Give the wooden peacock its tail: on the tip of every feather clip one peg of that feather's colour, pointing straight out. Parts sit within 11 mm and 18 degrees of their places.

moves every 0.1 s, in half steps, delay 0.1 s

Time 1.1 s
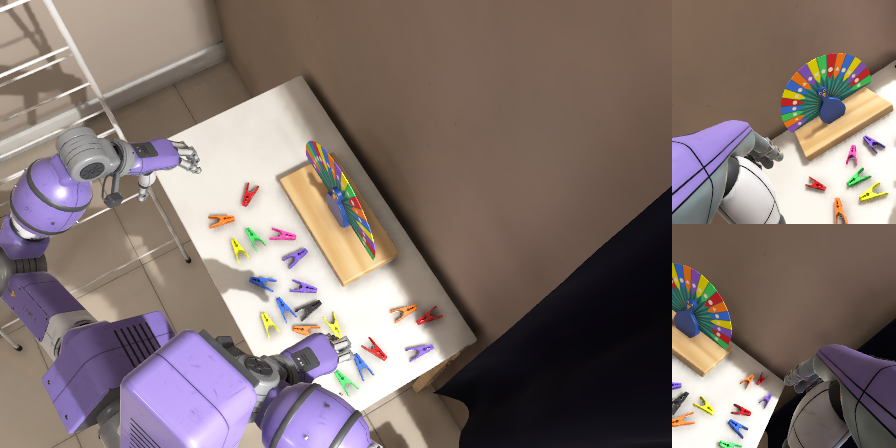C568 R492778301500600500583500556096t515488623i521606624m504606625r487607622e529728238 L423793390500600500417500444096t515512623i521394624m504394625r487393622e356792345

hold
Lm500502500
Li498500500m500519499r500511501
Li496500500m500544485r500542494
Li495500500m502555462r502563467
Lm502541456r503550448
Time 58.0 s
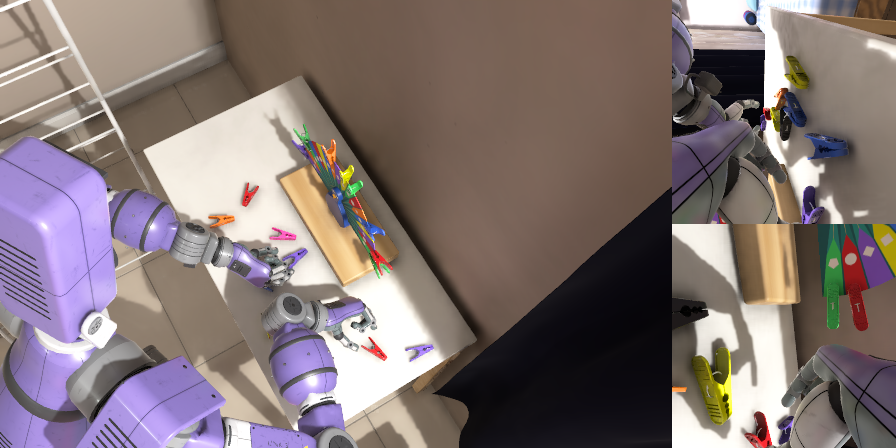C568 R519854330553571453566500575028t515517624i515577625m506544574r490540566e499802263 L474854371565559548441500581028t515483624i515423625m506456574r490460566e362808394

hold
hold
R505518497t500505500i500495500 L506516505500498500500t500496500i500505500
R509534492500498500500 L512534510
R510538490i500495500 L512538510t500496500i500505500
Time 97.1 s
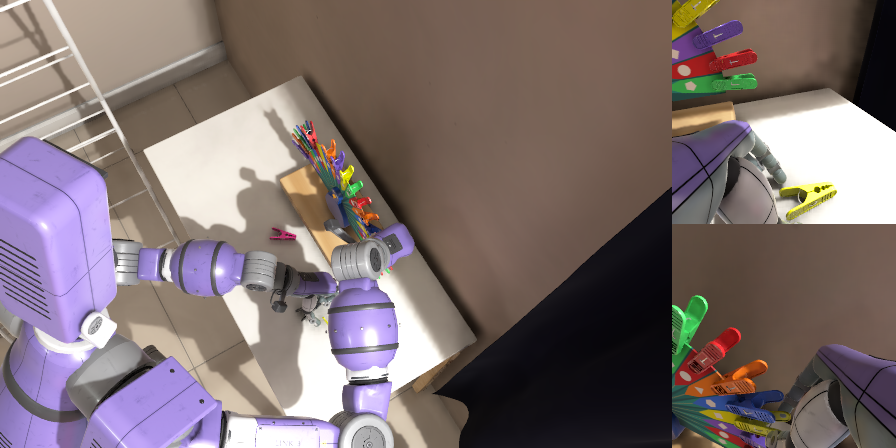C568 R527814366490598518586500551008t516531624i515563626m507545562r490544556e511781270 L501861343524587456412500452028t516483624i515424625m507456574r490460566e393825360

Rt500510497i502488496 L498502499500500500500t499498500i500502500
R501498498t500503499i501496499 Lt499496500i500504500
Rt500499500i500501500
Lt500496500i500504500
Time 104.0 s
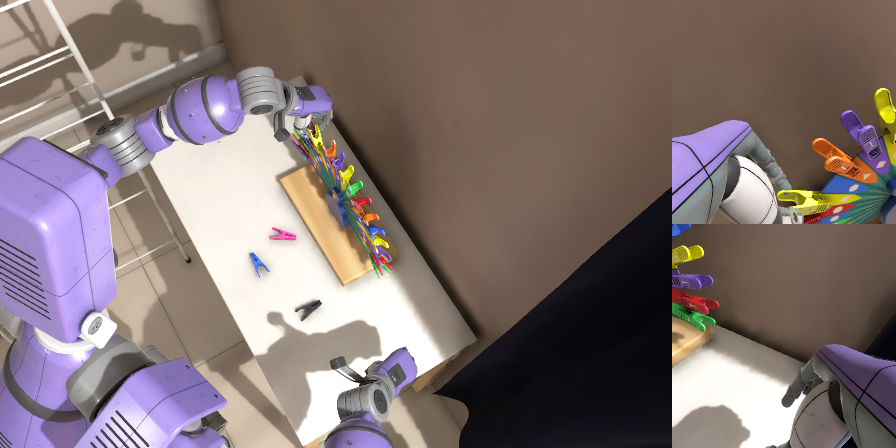C568 R529839313487596523586500551028t515517624i515577626m507544574r490540566e499759223 L492800425500600500414500449010t516471625i516437626m506455562r490456555e402781403

Lt500499499i500501499
L497496503t501500499i500500499
L492486509t500506499i500492499m500501504r500502504
L483474515501500498500t500512500i500486500r500503506
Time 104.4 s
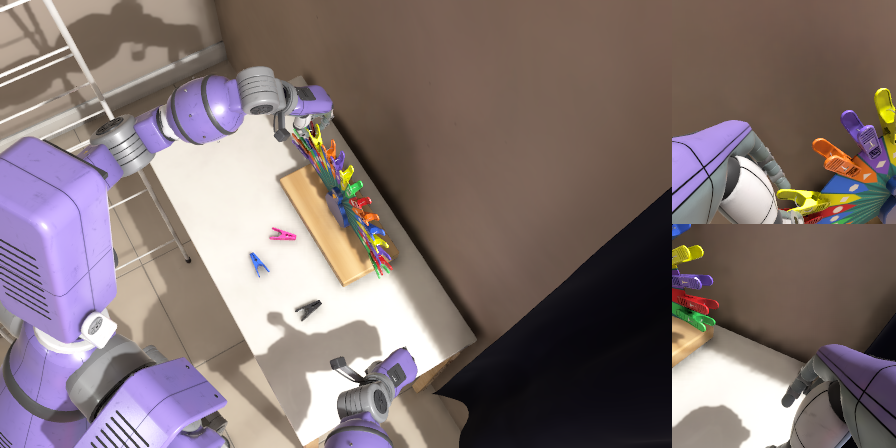C568 R529839313487596523586500551028t515517624i515577626m507544574r490540566e499759223 L492800425500600500414500449013t516473624i516436625m506455562r490456555e402780403

L460470499511500493500t499511500i500486500m500501509r500502507
L436478477521498486500t499505500i499494500m500501507r500501506
L427496454533496478500m500500506r500500504
L432512438541494471500t500499500i500502500m500500504r500500503
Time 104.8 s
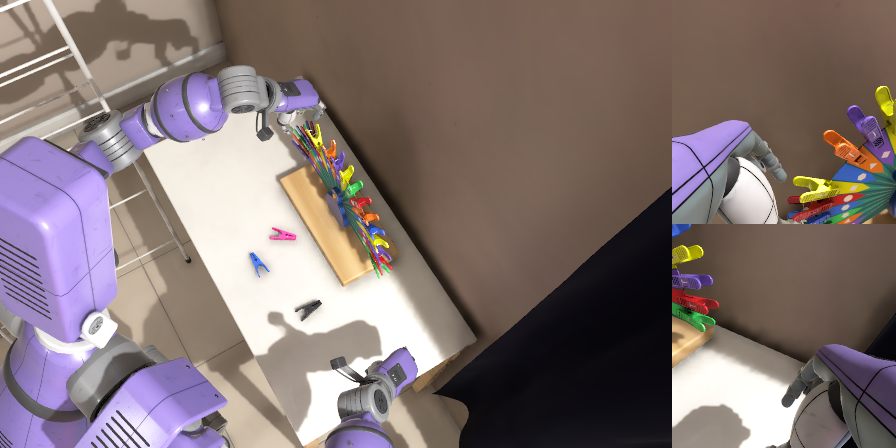C568 R529839313487596523586500551028t515517624i515577626m507544574r490540566e499759223 L484795425505600508414509449030t515484624i515422625m506457570r490459563e394783406

L447528429545494469500
L459538426547492471500
L472544426540490476500
L478550426536486480500e479562455
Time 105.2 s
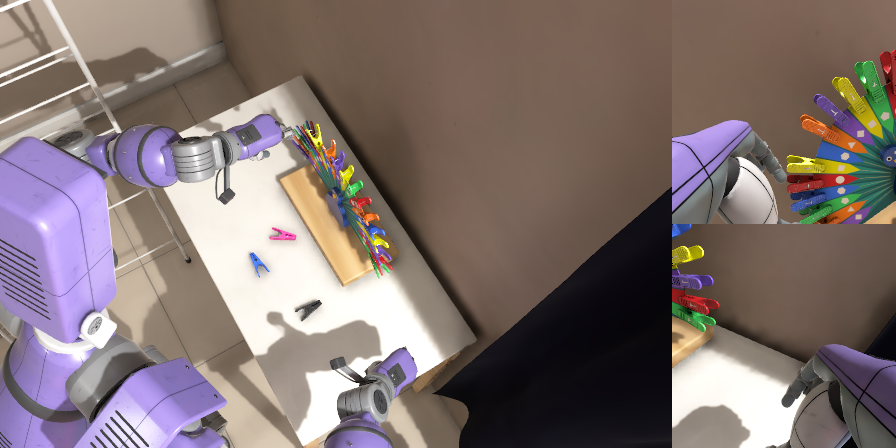C568 R529839313487596523586500551028t515517624i515577626m507544574r490540566e499759223 L473799412525588540423543454028t515483624i515424625m506457574r490459566e375798402

L483560422534484486500
L487568418532482495500
L490578410528480507500
L495584407522478520500e554554420
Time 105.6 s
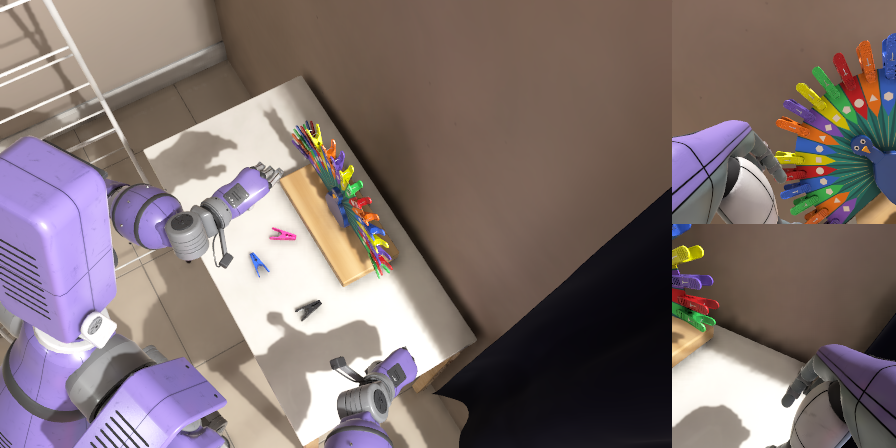C568 R529839313487597523586500551028t515517624i515577626m507544574r490540566e499759223 L469811396528572564433562459028t515483624i515424625m506457574r490459566e374811390

L499586412514478534500e558552405
L501588419506480546500e557546397
L502588424499482556500e562524416
L503584436495486560500e564506436
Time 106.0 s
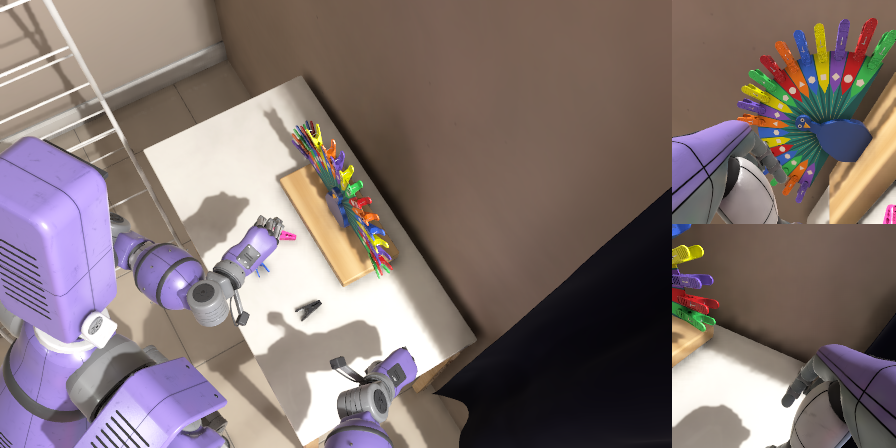C568 R529839313487597523586500551028t515517624i515577626m507544574r490540566e499759223 L467830377500567574426550455028t515483624i515424625m506457574r490459566e386823370

L503582448492490561500e555500441
L501578460491494557500e548494456
L499562479492498542500e538488482
R500500500 L498546493495500529500e527488498
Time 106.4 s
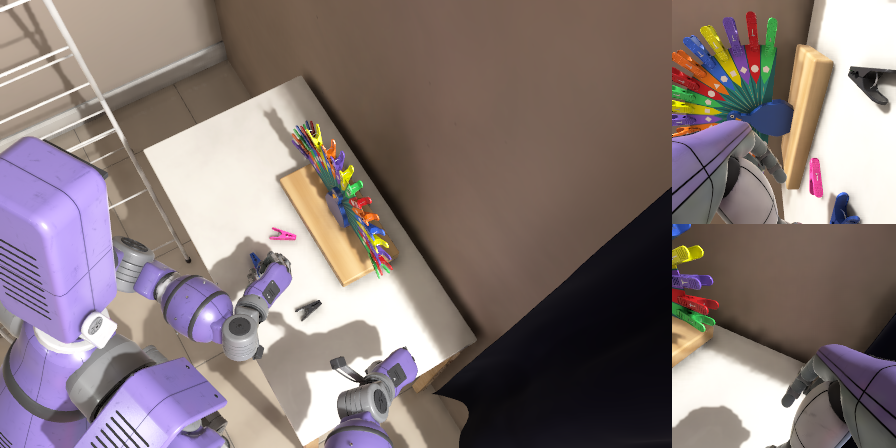C568 R529839313487597523586500551028t515517624i515577626m507544574r490540566e499759223 L466848365465562570416513447028t515483624i515424625m506457574r490459566e398823358

L498524499496500515500e515492504
hold
L500500500
hold
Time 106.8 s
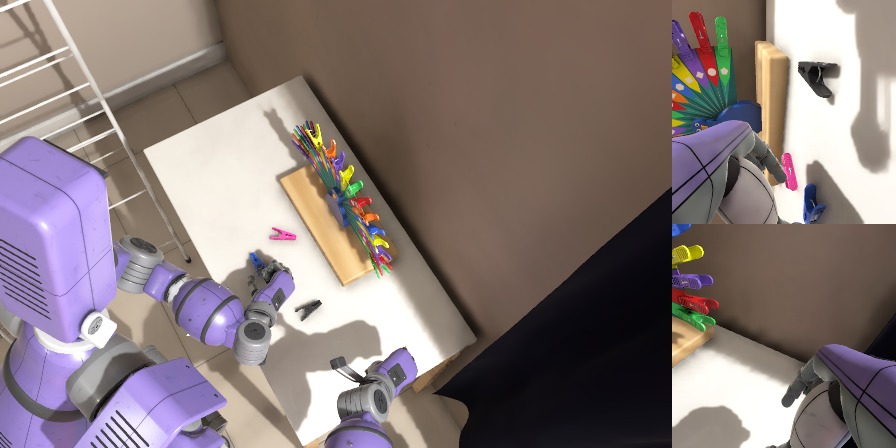C568 R529839313487596523586500551028t515517624i515577626m507544574r490540566e499759223 L465854364456558569415500447028t515483624i515424625m506457574r490459566e402821358

L499504502t500498500i500502500
L498518506t500496500i500504500
L496534512t500496500
L494538513t500496500i500503500
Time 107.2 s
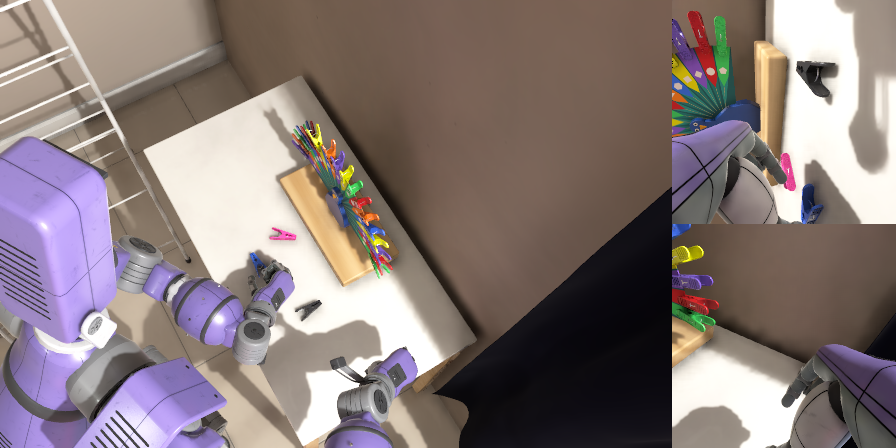C568 R529839313487596523586500551028t515517624i515577626m507544574r490540566e499759223 L465855365457559569415500447025t515481624i515425625m506457574r490459566e401822358

L494532511t500496500i500503500
L496518505i500503500
Lt500496500i500503500
Lt500496500i499503500
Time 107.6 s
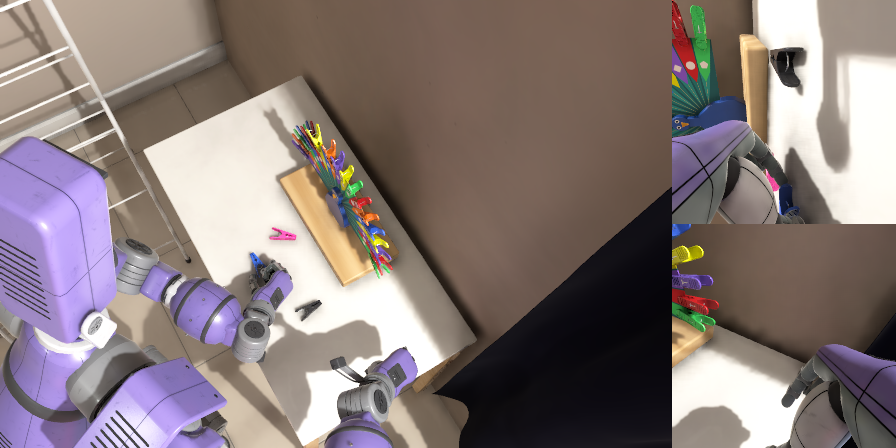C568 R529839313487596523586500551028t515517624i515577626m507544574r490540566e499759223 L464862367457559569415500447019t515477624i516429625m506457574r490459566e399823357

Lt500496500i499503500
Lt500496500i499504500
L500498500t500496500i500504500
L500482500t500496500i500504500
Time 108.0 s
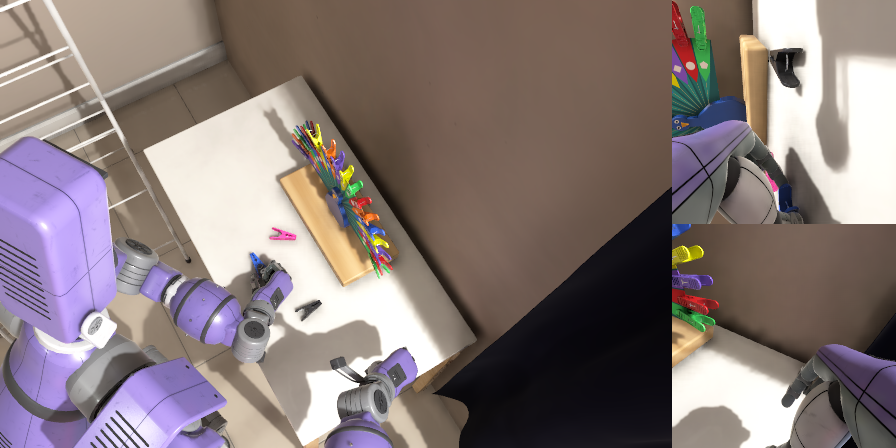C568 R529839312487596523586500551028t515517624i515577626m507544574r490540566e499759223 L464862367457559568415500447014t515473624i515432625m506457574r490459566e399823357

L500462503497500497500t501500500i500501500
L503438515485500490500t501488497i502512497m500500499r500500499
L505420529471500482500t502476491i504524491m500500497r500500497e486490550
L508408545459500475500t504468486i506531486
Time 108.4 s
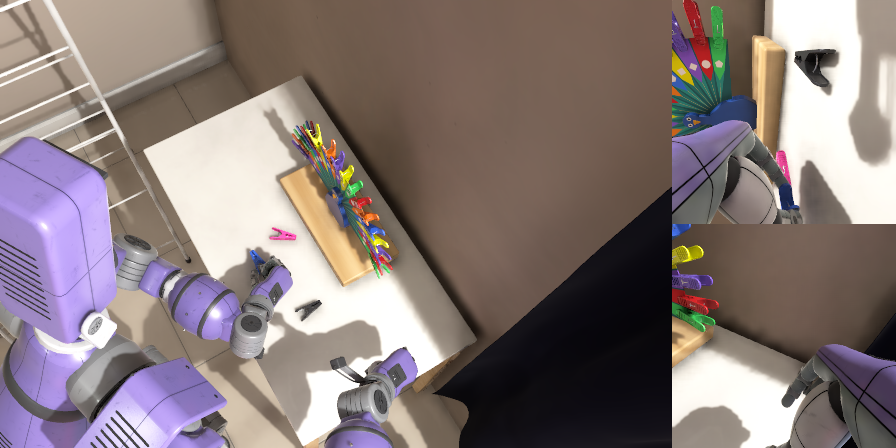C568 R529839312487596523586500551028t515517624i515577626m507544574r490540566e499759223 L464854368459563566415500447011t515471624i515434625m506457574r490459566e398822361

L513406557450500470500m500500497r500500497
L514410562448500469500t503475489i504524489m500500497r500500497
L516412567449500467500m500500497
L517416568449500467500i504524489m500500497r500500497e488476550
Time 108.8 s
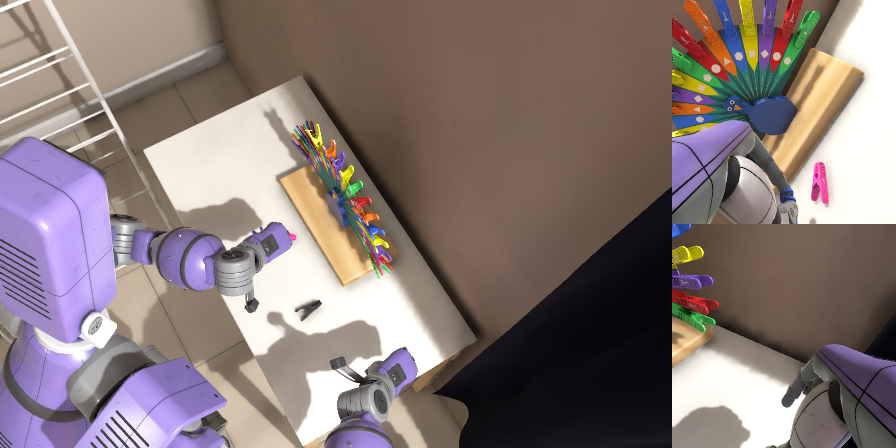C568 R529839313487596523586500551028t515517624i515577626m507544574r490540566e499759223 L467835378476589538415500447000t515463622i516442623m506457570r490459562e393820372

L516420569450500470500t504477490i502522490m500500497e489468558
L516420569448500469500t505484494i500515494m500500497r500499497e495470545
L517426568448500469500t505489497i500510497m500500497r500499497e501476531
L519428569449502467500t504490497i501509497m500500497e499470540
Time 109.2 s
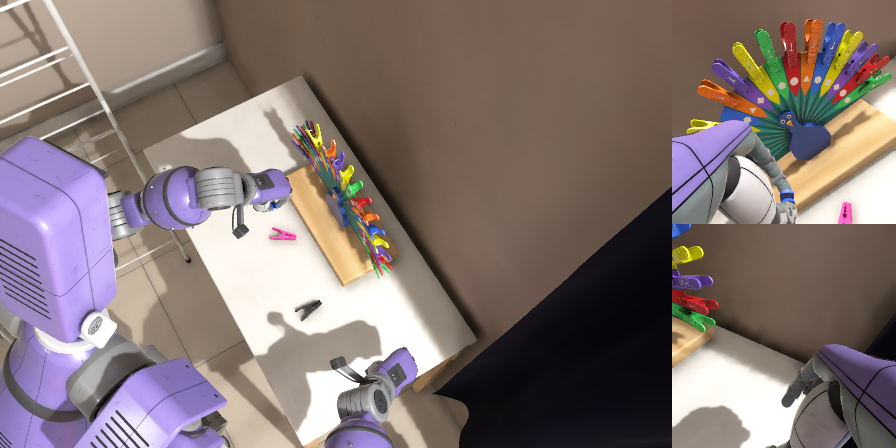C568 R529839313487596523586500551028t515517624i515577626m507544574r490540566e499759223 L472818392499600501415500447000t514463622i516442624m506457566r490459558e392814382

L522430572448502466500m500499498r500499498e502466540
L522434572447500467500t502487496i502512496
L525440568448500469500t502483494i503517494m500499499r500499500
L530446565448502469500e522464523
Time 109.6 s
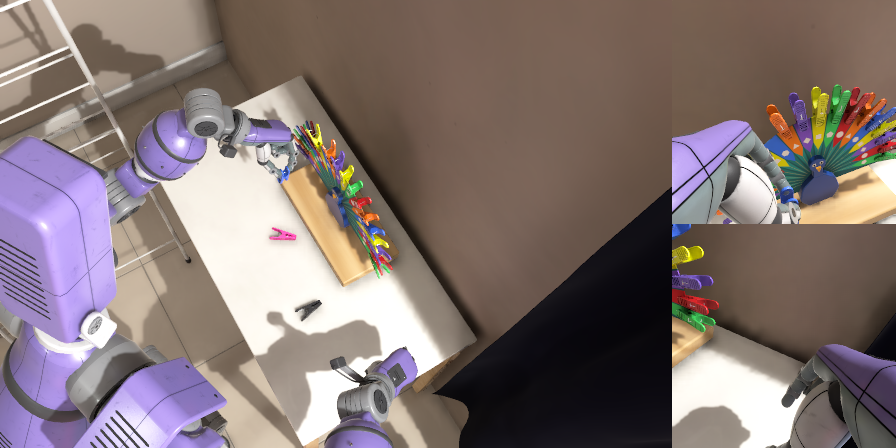C568 R529839313487596523586500551028t515517624i515577626m507544574r490540566e499759223 L477802406522590463414500448003t516466623i516439625m506456563r490458556e393807389

L534452563448500469500t502481493i503519493e519460528
L540462563450500470500t502479491i504521491e525458523
L541478554454500471500t502476490i504523490e526458518
L541494538466498478500t503474488i504526487e522466510
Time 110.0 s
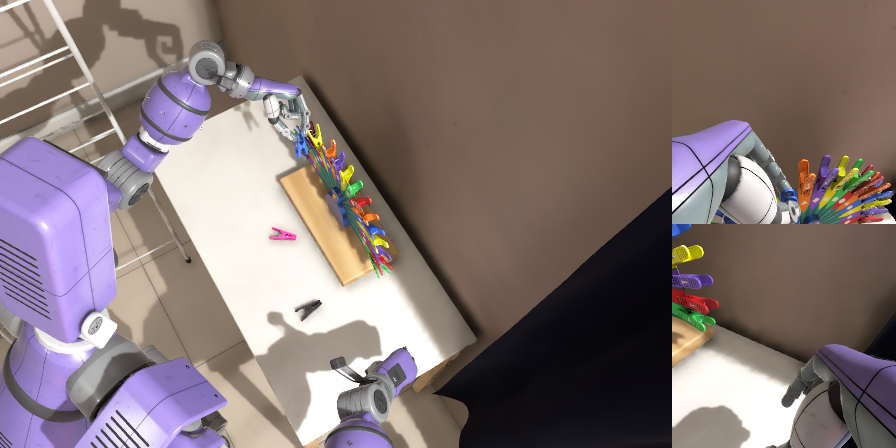C568 R529839313487596523586500551028t515517624i515577626m507544574r490540566e499759223 L485791419539562433414500449000t517463623i517441624m506455562r490457556e398798395

L534506522480498489500t505473487i501528485
L519508508491500495500t507472487
Li505528486
L500502500500498500500t507474489i505525489
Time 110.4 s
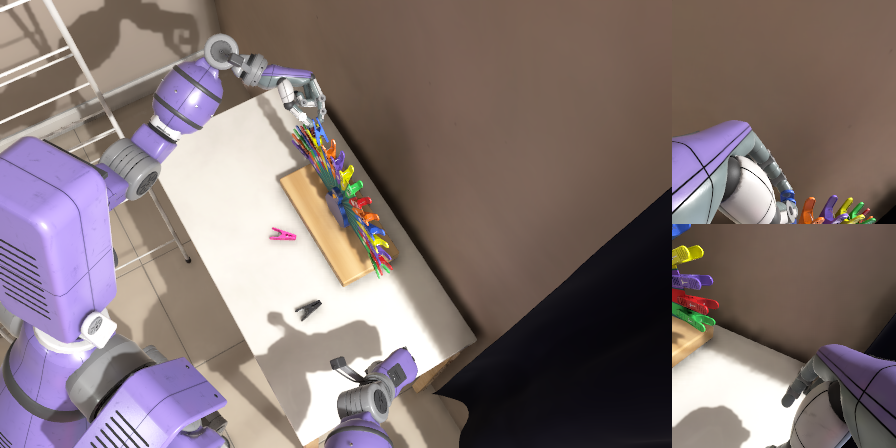C568 R529839313487596523586500551028t515517624i515577626m507544574r490540566e499759223 L492789424545544423414500450000t514463623i516442624m506455562r490457556e403792396

L500502500t505482493i503517493m500499500r500499499
L501504498502500501500t504488496i502511496
L504508495508500506500t502489496
L506514489514500508500t501488496e492504504
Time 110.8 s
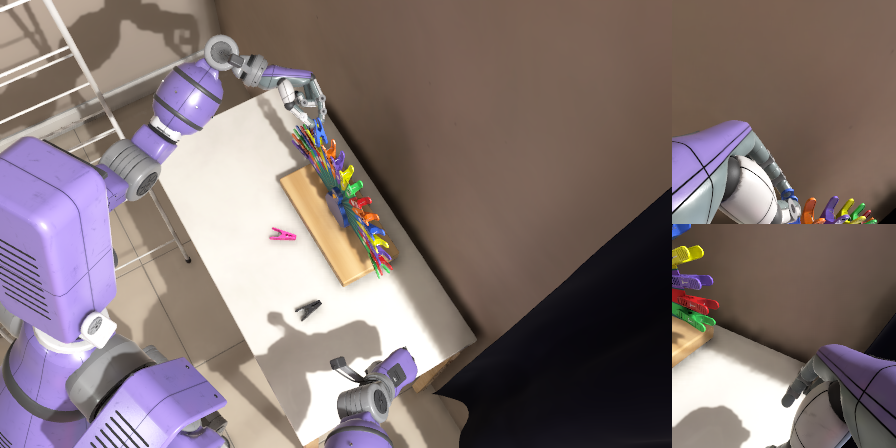C568 R529839313487596523586500551028t515517624i515577626m507544574r490540566e499759223 L492790424546545423414500449000t517463623i516441625m506455562r490456555e403792396

L506520487511500506500t500488496e488508503
L504524488e490512500
L506524489e494512495
L508524491
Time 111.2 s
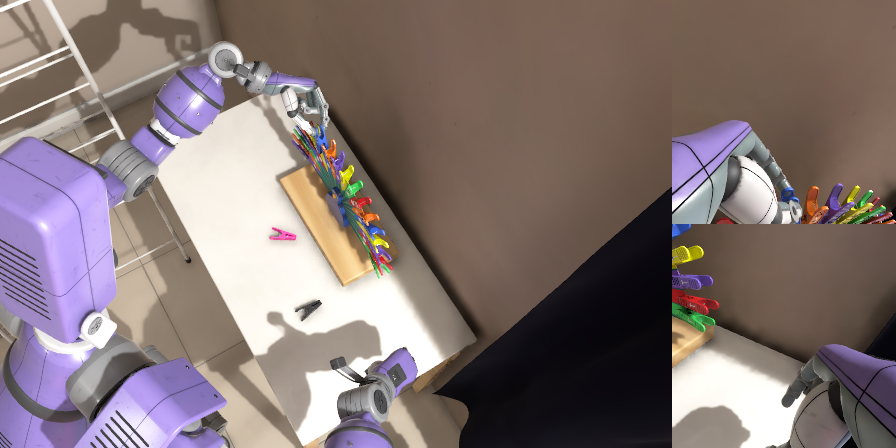C568 R529839312487596523586500551028t515517624i515577626m507544574r490540566e499759223 L493794422544552426414500449002t517465624i516440625m506455562r490456555e401794396

L505514494
hold
hold
hold
hold
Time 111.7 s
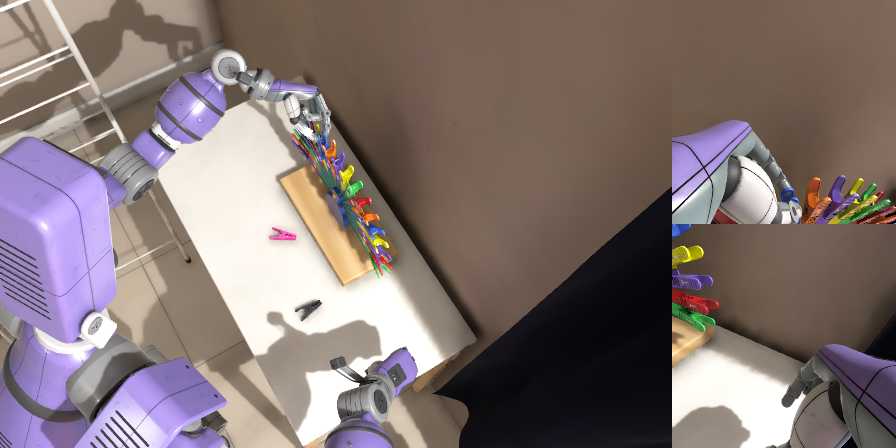C568 R529839312487596523586500551028t515517624i515577626m507544574r490540566e499759223 L494797420544551426414500449003t517465624i516440625m506455562r490456555e401795395

hold
hold
Lt500489497i502511497
L499498502t500496499i501504499
Lt500500499i500500499
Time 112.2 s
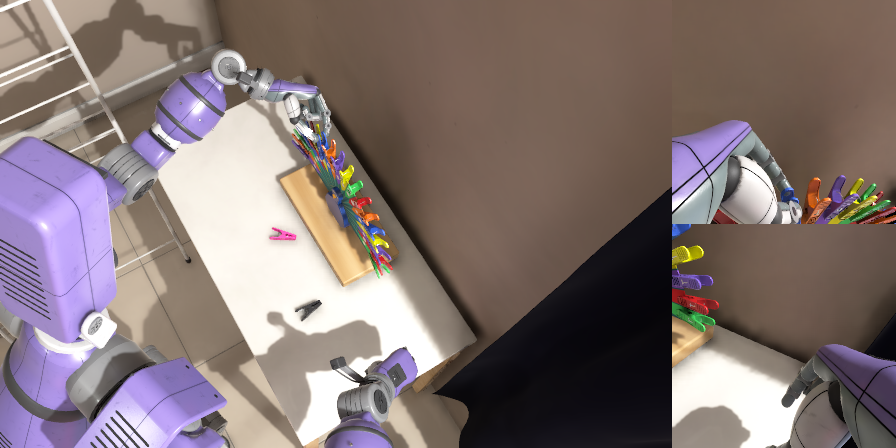C568 R529839313487596523586500551028t515517624i515577626m507544574r490540566e499759223 L494797420544551426414500449003t517465624i516440625m506455562r490456555e401795395

Lt501500499i500500499
Lt501498499i500502499
L500498500t501498499i500502499
L496488505t501502499i500499499m500500501r500501501
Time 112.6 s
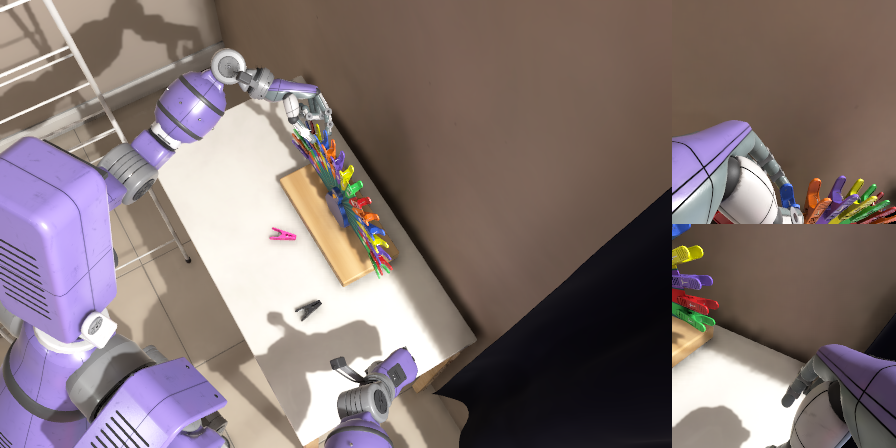C568 R529839313487596523586500551028t515517624i515577626m507544574r490540566e499759223 L494797421544552426414500449011t516470624i516434626m506455562r490456555e401795395

L490474510t500510500i500492500m500501505r500502505
L464462507502500501500t499514500i500487500m500501506r500501506
L440460498503500503500t499511500i500490500m500500506r500501505
L423460497506500505500t499504500i500497500m500500506r500501505
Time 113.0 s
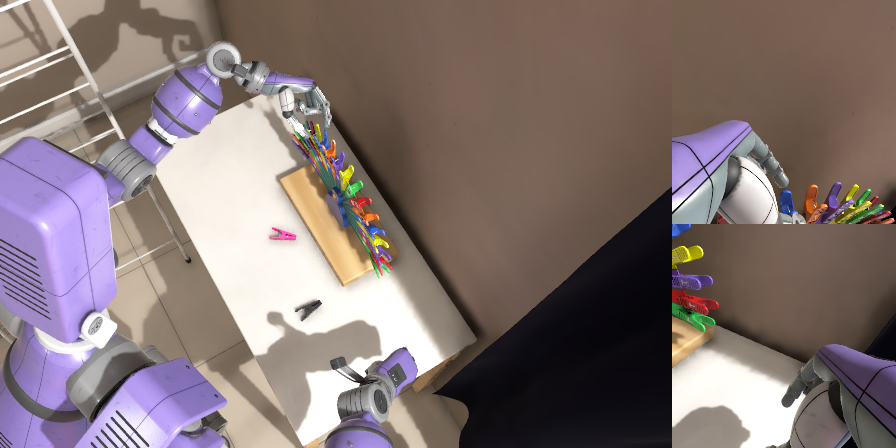C568 R529839313487596523586500551028t515517624i515577626m507544574r490540566e499759223 L491792422544552426414500449023t516479624i515427625m506456567r490458559e399794397

L419460499509500505500m500501505r500501504
L433470500507502503500m500501504r500501504
L454480499505502504500
L479490501
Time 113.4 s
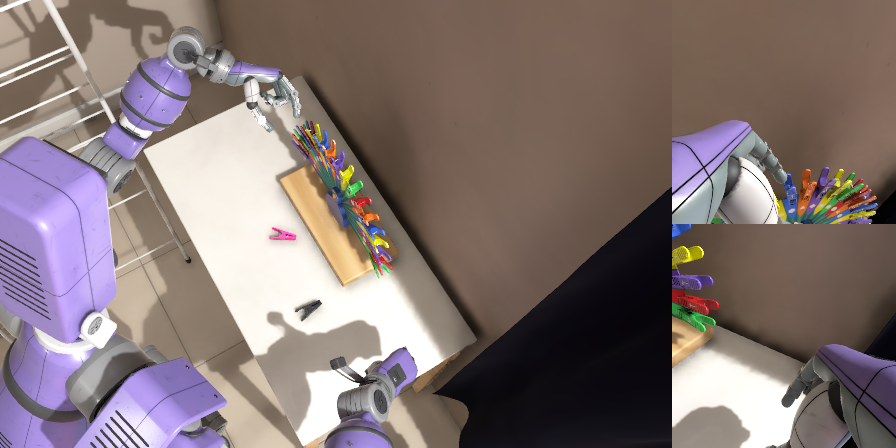C568 R529839313487596523586500551028t515517624i515577626m507544574r490540566e499759223 L475784421542557430414500449028t515483624i515424625m506456573r490459565e388797400

hold
hold
hold
hold
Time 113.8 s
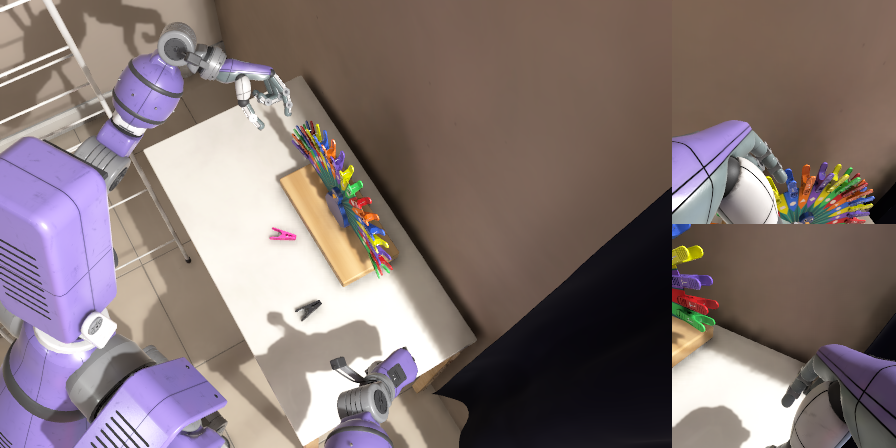C568 R529839312487596523586500551028t515517624i515577626m507544574r490540566e499759223 L472783422541559430414500449028t515483624i515424625m506456574r490459566e386797400

hold
hold
hold
hold
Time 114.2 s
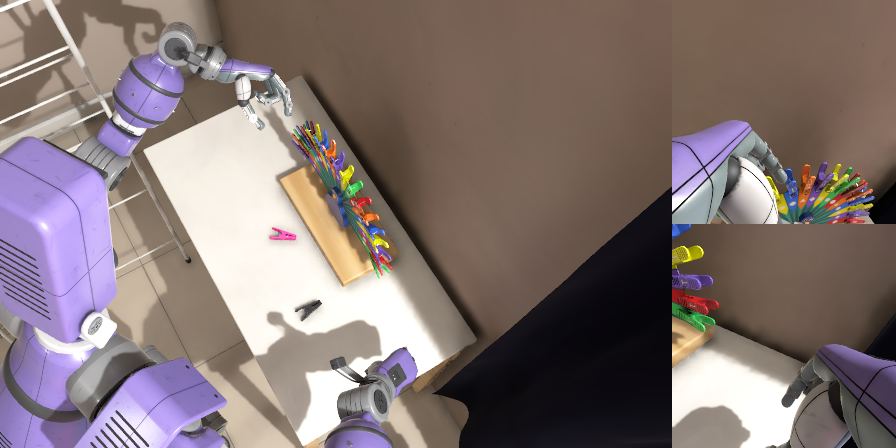C568 R529839312487596523586500551028t515517624i515577626m507544574r490540566e499759223 L472783422541558430414500449028t515483624i515424625m506456574r490459566e386797400

hold
hold
hold
hold
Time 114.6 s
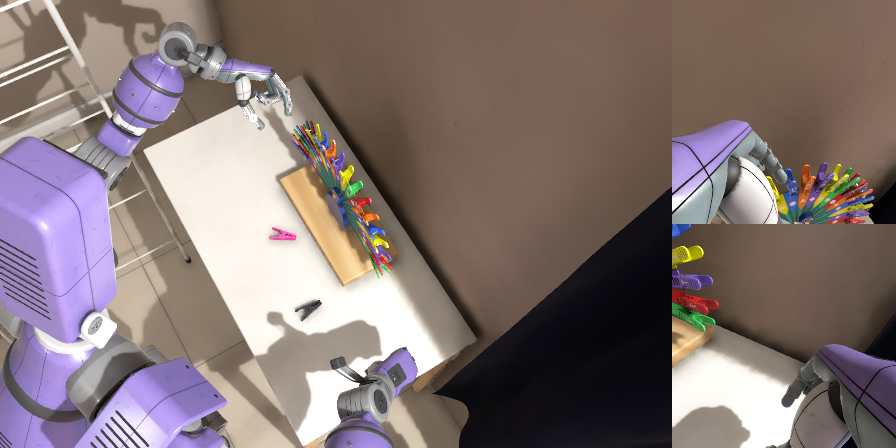C568 R529839313487596523586500551028t515517624i515577626m507544574r490540566e499759223 L472783422541558430414500449028t515483624i515424625m506456574r490459566e386797400

done
